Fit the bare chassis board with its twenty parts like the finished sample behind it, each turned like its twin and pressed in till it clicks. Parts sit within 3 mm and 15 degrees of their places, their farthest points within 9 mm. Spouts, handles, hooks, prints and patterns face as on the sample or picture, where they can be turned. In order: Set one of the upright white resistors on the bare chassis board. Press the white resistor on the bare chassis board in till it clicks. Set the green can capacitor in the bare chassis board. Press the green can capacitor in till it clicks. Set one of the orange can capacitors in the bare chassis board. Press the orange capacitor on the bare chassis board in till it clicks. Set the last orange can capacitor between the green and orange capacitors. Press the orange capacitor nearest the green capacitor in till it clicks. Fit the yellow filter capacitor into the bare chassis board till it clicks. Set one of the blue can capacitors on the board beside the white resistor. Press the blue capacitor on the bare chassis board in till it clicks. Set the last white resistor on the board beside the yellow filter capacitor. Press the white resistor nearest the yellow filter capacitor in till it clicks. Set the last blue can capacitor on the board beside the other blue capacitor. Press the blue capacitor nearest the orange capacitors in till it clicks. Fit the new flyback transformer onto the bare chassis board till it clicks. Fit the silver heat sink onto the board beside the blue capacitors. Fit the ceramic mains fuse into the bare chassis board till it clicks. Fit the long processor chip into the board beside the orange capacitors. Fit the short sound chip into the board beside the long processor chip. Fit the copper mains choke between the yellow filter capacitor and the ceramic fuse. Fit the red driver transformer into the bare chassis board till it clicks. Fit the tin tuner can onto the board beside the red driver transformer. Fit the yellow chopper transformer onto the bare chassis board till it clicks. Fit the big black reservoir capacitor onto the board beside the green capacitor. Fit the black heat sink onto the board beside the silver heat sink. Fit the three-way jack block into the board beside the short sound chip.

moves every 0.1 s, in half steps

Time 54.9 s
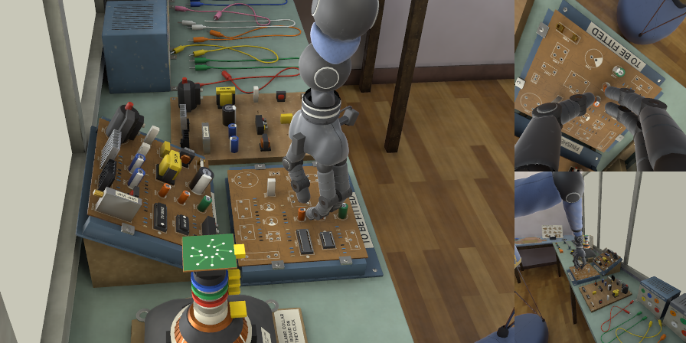C541 R528692457500600499560499420016t500479677i515517676m485519678e554554549

R502522498i500505504
R502522500i500505505
R500522502i500507506
Ri500508507
Ri500509508
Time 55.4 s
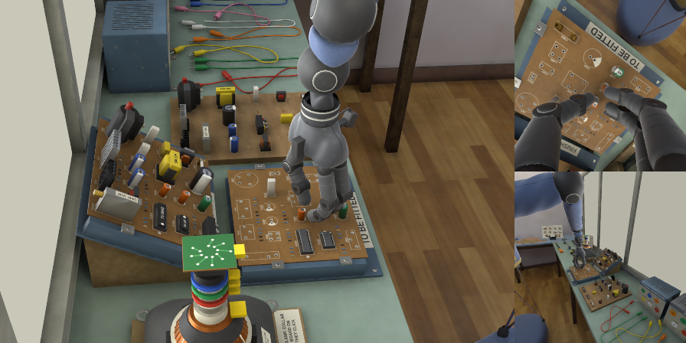C541 R528693456502600500561499421016t500479677i515515674m485519678e554555548

Ri500510508
Ri500512508
R500516502i500514508m500501500
R500500502i500515509
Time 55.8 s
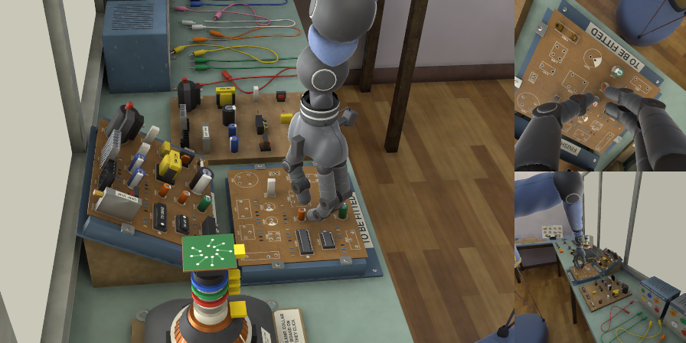C541 R528693456502600500561498421016t500479677i515516676m485519678e554554548

R500486508i500515508e508484508
R503478516i500515506
R502478536500506504500i500511503
R496486566500514502500i500496497
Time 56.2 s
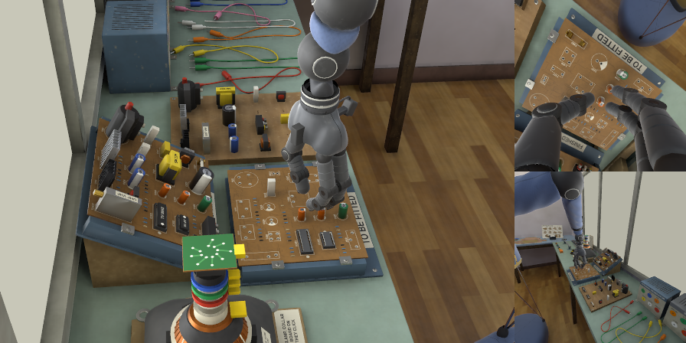C541 R527689461500600500560500420024t500479677i515531684m485520678e557551552

R493498593500518502500i500491495e525502581
R490506607500522500500i500491495e531504588
R491508613500524500500e535510592
R491508615502524500500e537516592
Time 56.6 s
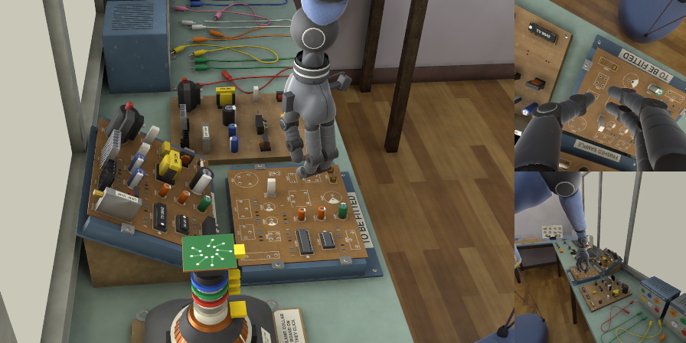C541 R525690484500600499546499411019t500479677i515521678m485520678e564551572

R491506617502524500500e541514588
R489508615502526500500e543514584
R489508615502526500500e545514580
R491508613500524500500e549516579
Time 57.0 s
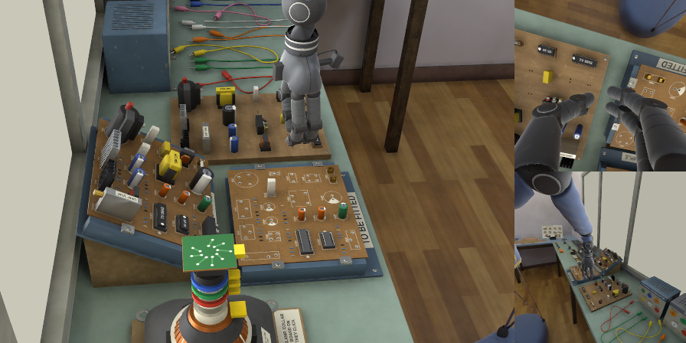C541 R522692511500600500528500404019t500479677i515521678m485520678e574554591

R492508607500522500500e546516569
R492508597502520500500e539514556
R492512575502516500500e529528546
R495518548502510500500e516548541
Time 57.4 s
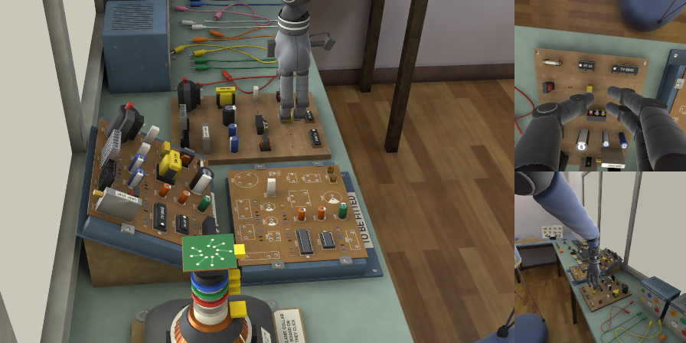C541 R520695532500600499513499401019t500479677i515521678m485520678e583557605

R500516526e508546530
R501506510
hold
hold
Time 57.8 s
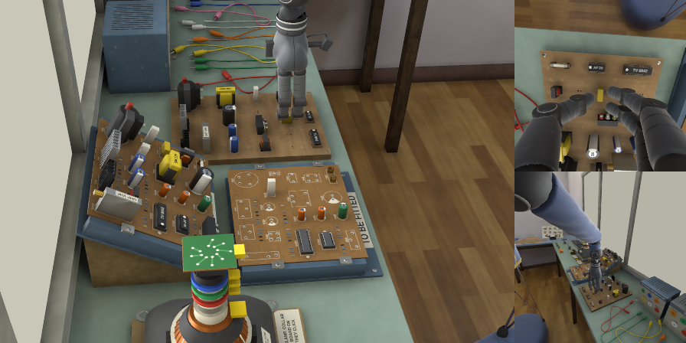C541 R520697536501600500512499401019t500479677i515521678m485520678e585563609

hold
R502504498
R502512498
R502516500
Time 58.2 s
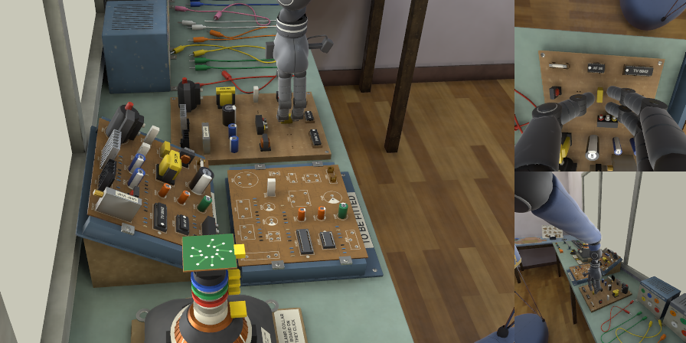C541 R520698536500600500512500401019t500479677i515521678m485520678e584564609

R502516500
R502512498
R502506498
hold
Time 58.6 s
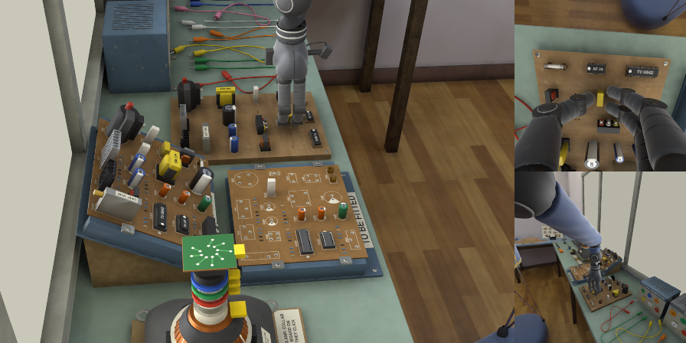C541 R520702536501600500512500401019t500479677i515521678m485520678e583566609

R502498498
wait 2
Rt500506500i500495500m500496501
hold
Rt500506500i500495500m500495500
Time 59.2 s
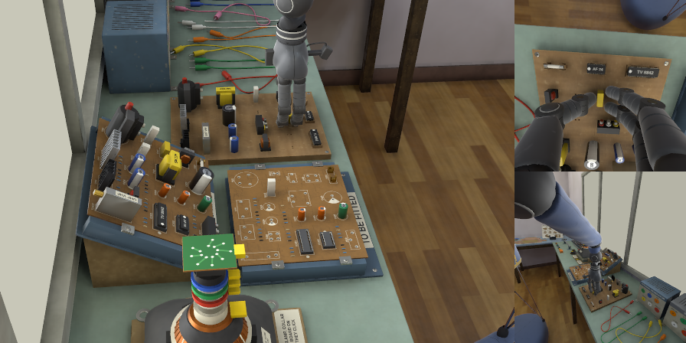C541 R520702536500600500512500401012t500483677i515517678m485518679e583566609

Rt500506500i500495500m500494500
Rt500501500i500495500m500494500
R500498498t500503499i500498499m500498499
Rt500506497i500497498m500497498
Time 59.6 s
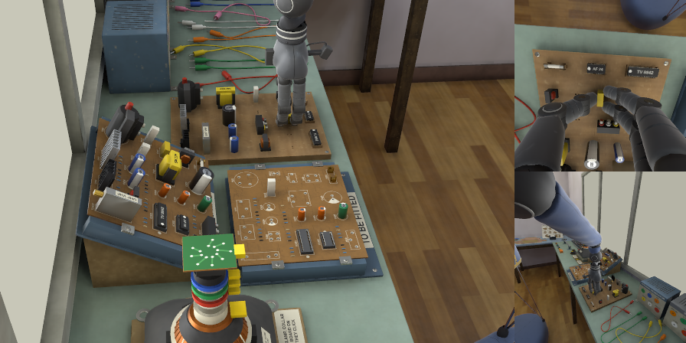C541 R520702536500600500512500401007t500484678i515514679m485514679e583566609

Rt500510495i500495497m500496497
Rm500494498
Rt500508497i500494498m500493498
hold
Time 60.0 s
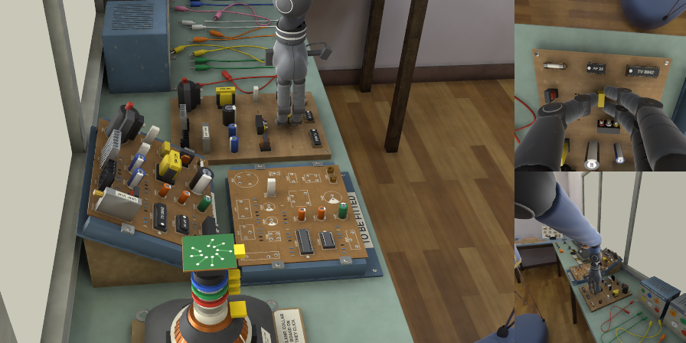C541 R520702536500600500512500401006t500487676i515515678m485515678e583566609

R502496498m500493497
hold
hold
R502480496
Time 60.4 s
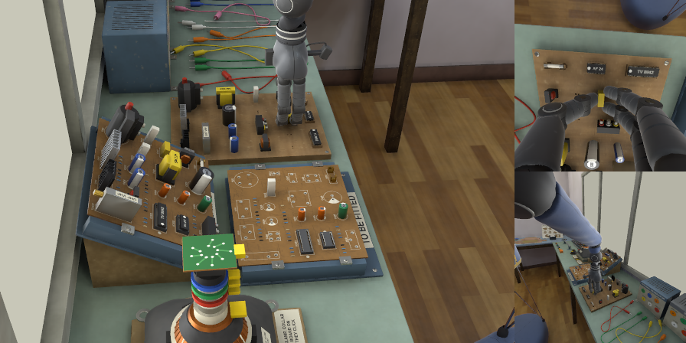C541 R520702536500600500512500401006t500486677i515515678m485515678e583566609

R501462486500496502500
R502462458500474502500e489474477
R504472430500448500500e469472452
R503480412502430498500e458474440
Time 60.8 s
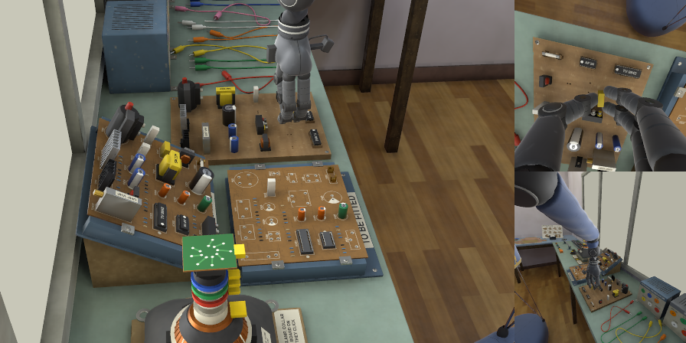C541 R520695528500600500532500405006t500486677i515515678m485515678e581560603

R503486408500420500500e458478438
R503488408500416500500e458478432
R505486410500416500500e462476432
R505486410498416500500e466474430
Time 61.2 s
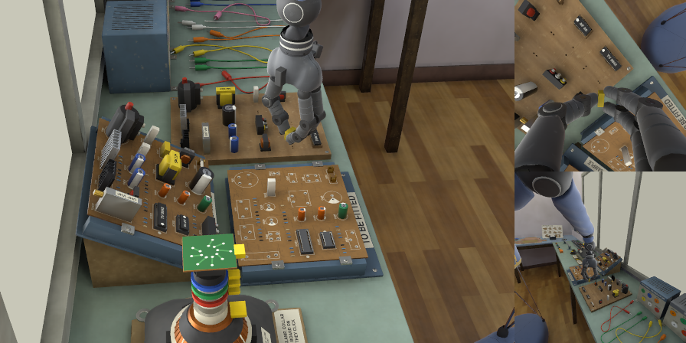C541 R521693508500600501582500442006t500486677i515515678m485515678e572554588

R503486410498416500500
R503490412500420500500
R503496416500430500500
R502506438498454500500
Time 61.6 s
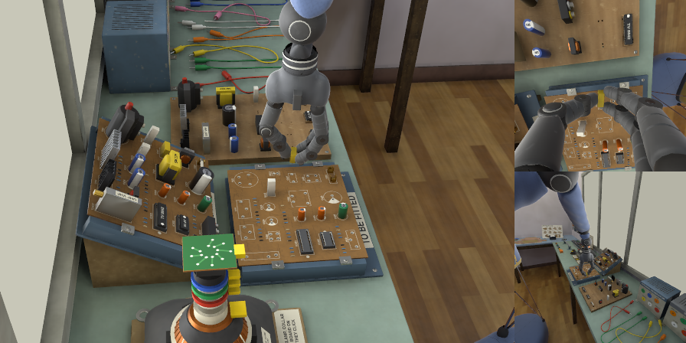C541 R521691488500600500600500499006t500486677i515515678m485515678e564549571

R502514462498480500500
R503510484
hold
R502498498
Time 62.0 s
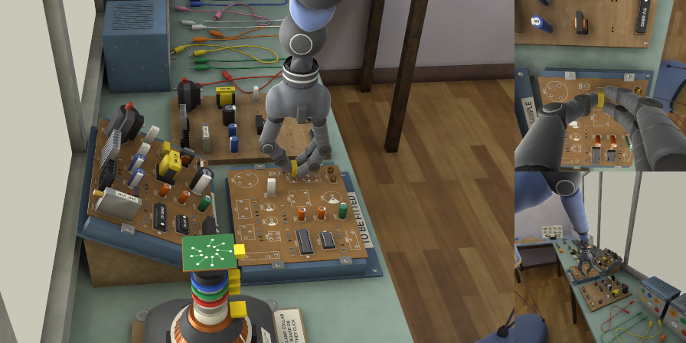C541 R521693484500600500600500508006t500486677i515515678m485515678e562550567

R502498498500500500500
hold
R502500496
R502504496e496504492
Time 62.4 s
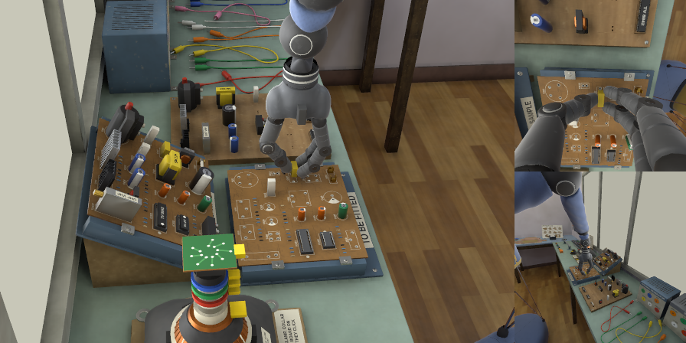C541 R521694483500600500600500508006t500486677i515515678m485515678e562551567

R502506498
R500506498
R502506500
R502504500
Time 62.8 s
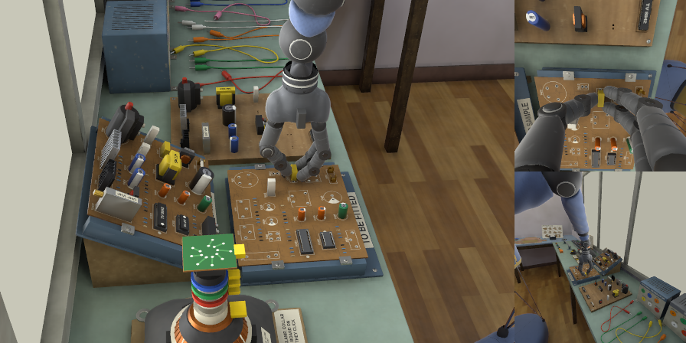C541 R521696483500600500600500508006t500486677i515515678m485515678e562551567

hold
hold
hold
Rt500515494i500488496m500489496
R500498498t500524488i500481492m500482492
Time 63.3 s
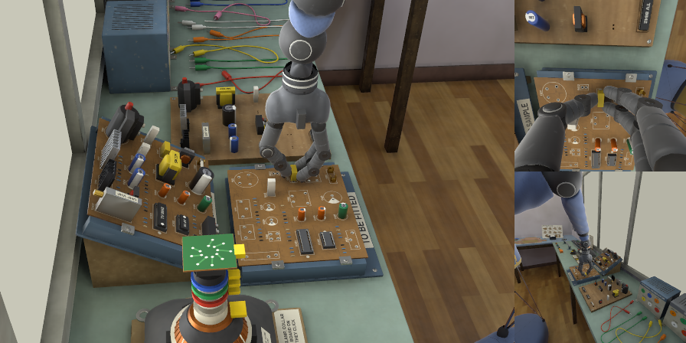C541 R521696483500600500600500508005t500486677i515514678m485514678e561551567

R500504498t500528485i500478490m500478490
R500510498
R500512498
R500516498m500478490
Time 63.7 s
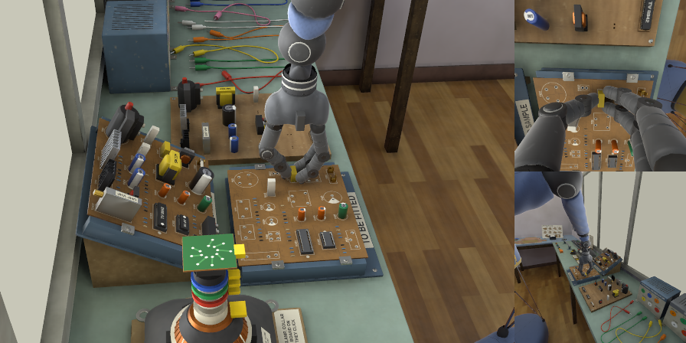C541 R521697483500600500600500508003t500488676i515514677m485514678e561552566

R500520498
R500522498
R500526498
R502528498
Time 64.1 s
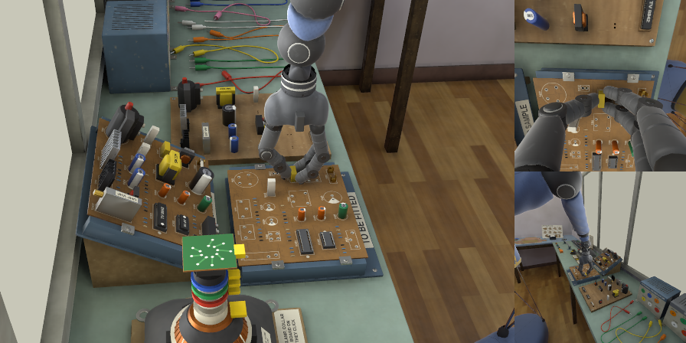C541 R521697483500600500600500508003t500488675i515514677m485514677e561553566

hold
hold
R502512498t500514494i500489496m500488496
R502500498t500499500i500499500m500499500
R502498498t500499500i500501500m500501500
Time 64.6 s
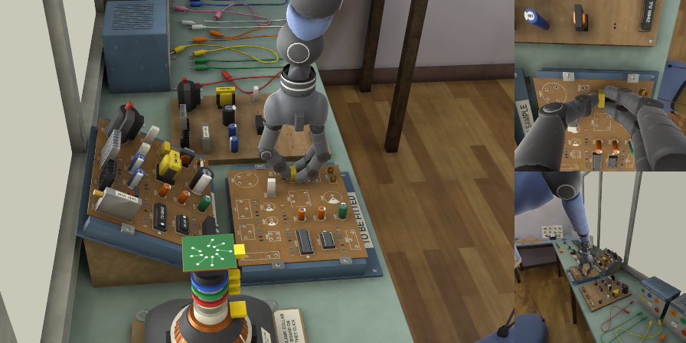C541 R521697483501600500600499508005t500487676i515515677m485515678e561553566

Rt500498500i500502500m500502500
Rt500497500i500503500m500503500
R502496498t500491500i500507500m500507500
R502480498t500490500i500507500m500507500
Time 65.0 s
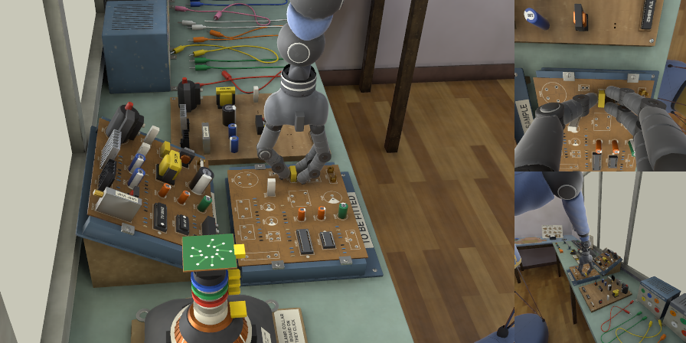C541 R521697483500600500600500508011t500484676i515518677m485518678e561553567

R498464502500498500500i500503500m500503500e510476501
R483462523500492500500
R465468546500484500500
R446484567500472500500t500500501i500500501
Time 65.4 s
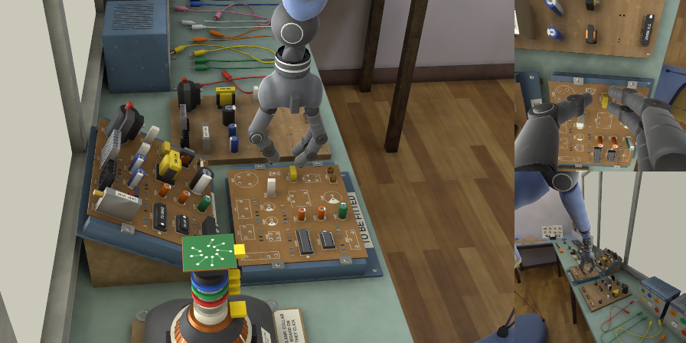C541 R516690489500600500599500514025t500475676i515523677m485523678e565547570

R437496582500460500500e510522541
R433504588502456500500e509532544
R433504586500456502500e507542546
R440504576500460502500e504536534
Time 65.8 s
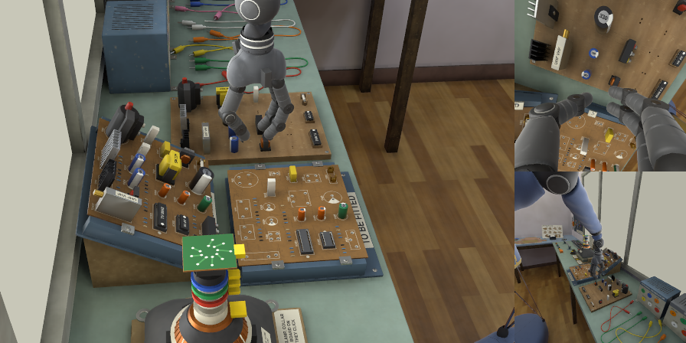C541 R501690508501600499589500545025t500475677i515523678m485523678e567552579

R452508565502466502500e499534524
R464512544502478502500e497542522
R478516527e495538514
R491512513502498502500
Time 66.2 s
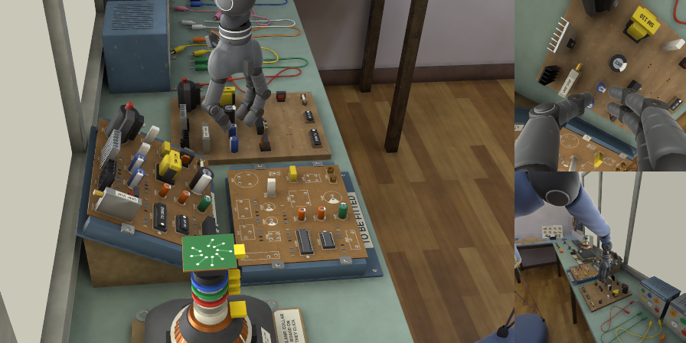C541 R493694519501600499580500560025t500475677i515523678m485523678e567559584

hold
hold
R502496496500500500500
hold
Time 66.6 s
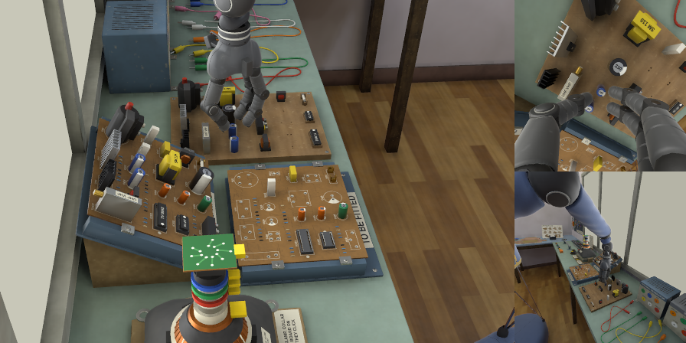C541 R492694519500600500580500560025t500475677i515523678m485523678e567560584

R502502498
R502510498
R502516498
R502520496
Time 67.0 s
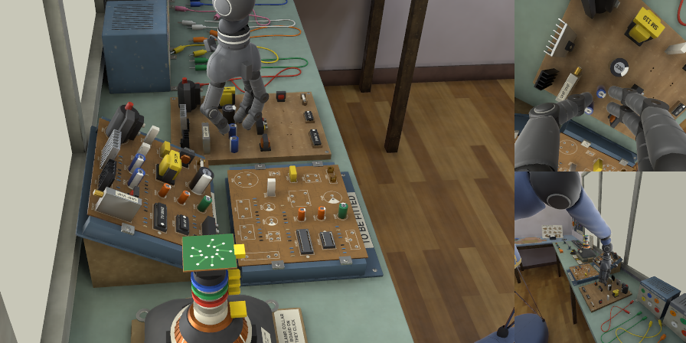C541 R492696519500600500580500560025t500475677i515523678m485523678e566561584

R502518496
R502512498
R502506498
hold
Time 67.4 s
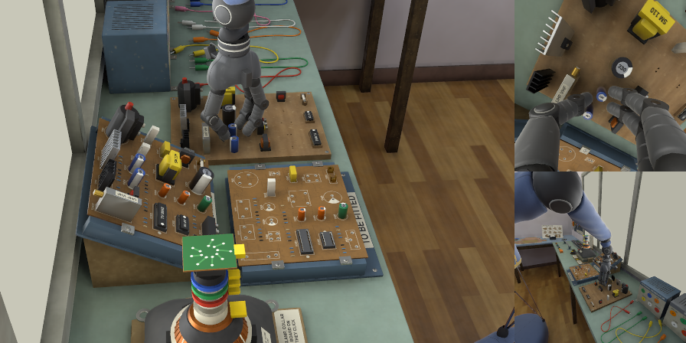C541 R492700519500600500580500560025t500475677i515523678m485523678e566563584

hold
hold
Rt500506500i500494500m500496501
R502498500
Rt500506500i500494500m500495500
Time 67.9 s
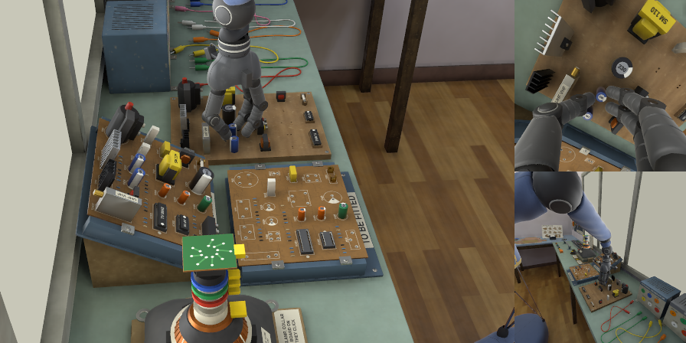C541 R492700519500600500580500560016t500481677i515518678m485520679e566563584

Rt500506500i500494500m500494500
Rt500506500i500494500m500494500
Rt500501500i500499500m500494500
Rt500500499m500494500
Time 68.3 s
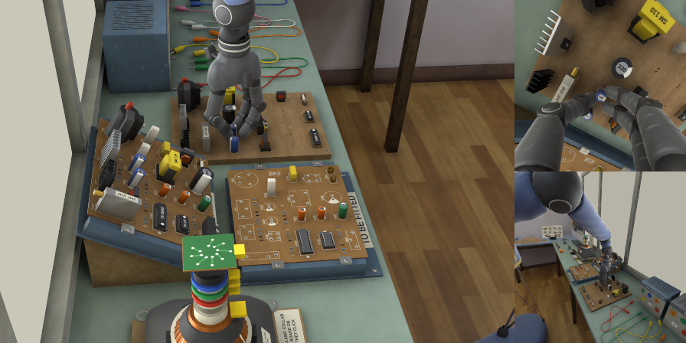C541 R492700519500600500580500560009t500483678i515517679m485513678e566563584

Ri500499499m500494500
Rt500503499i500496499m500499500
Rt500506498i500495498m500499498
hold
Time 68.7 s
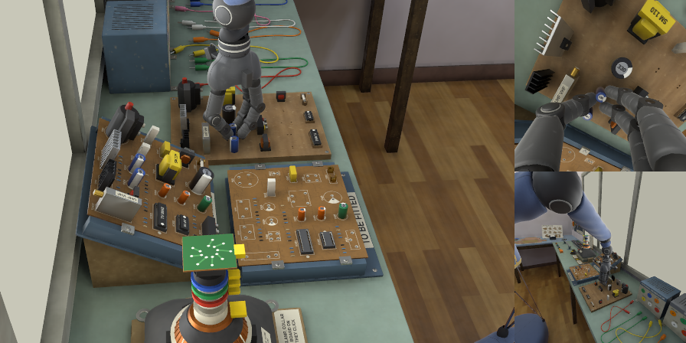C541 R492700519500600500580500560006t500484677i515517679m485509677e566563584

Ri500495498m500500499
Rt500504499
hold
hold
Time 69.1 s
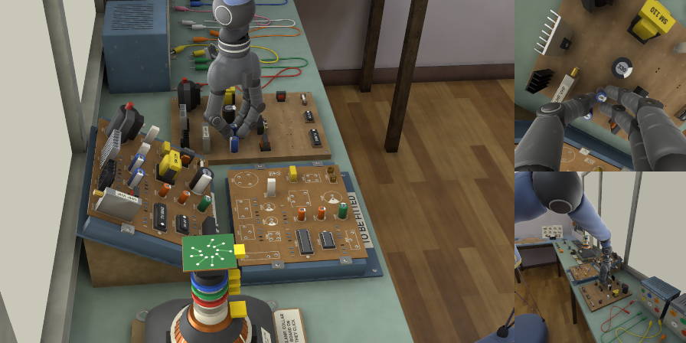C541 R492700519500600500580500560006t500484677i515517679m485509677e566563584

hold
R502478498
R502460494500504500500
R508448473500520500500
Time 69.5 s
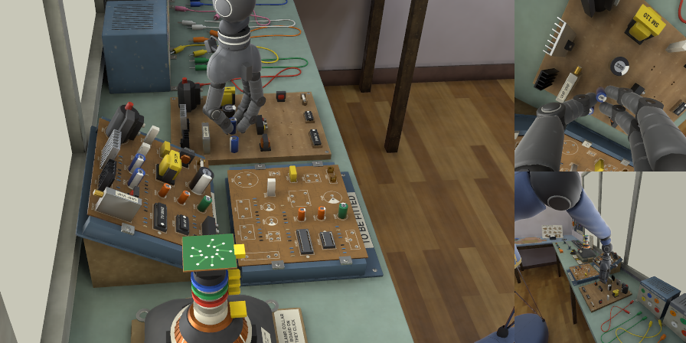C541 R492696519500600500581500559006t500484677i515517679m485509677e567561584

R515446451500540500500
R520456427502558500500e485512481
R525472410502570500500e476526473
R526484402500576500500e472526462
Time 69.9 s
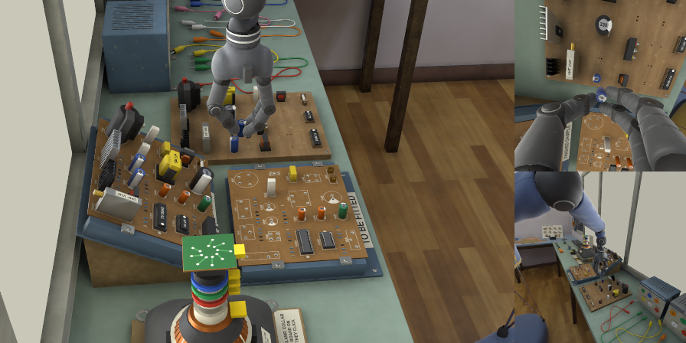C541 R497687502499600500599501514006t500484677i515517679m485509677e564562580

R526484402500576500500e471522458
R526482402500576498500e469522452
R526482402500578500500e471522452
R528486402500578500500e471524448
